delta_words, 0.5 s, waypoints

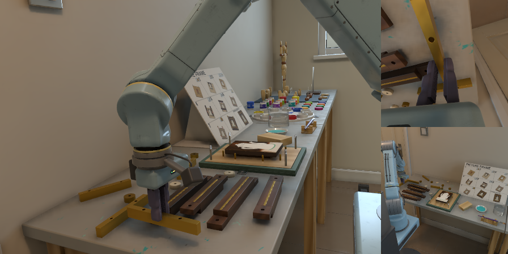R -75 253 512, 0 100 0, -53 0 -85, 10. Base. Camera 304, -1 20 98, 100 7 0

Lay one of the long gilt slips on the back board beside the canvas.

R right 45 up 53 away 69 ccw 1 close 10 B500500500
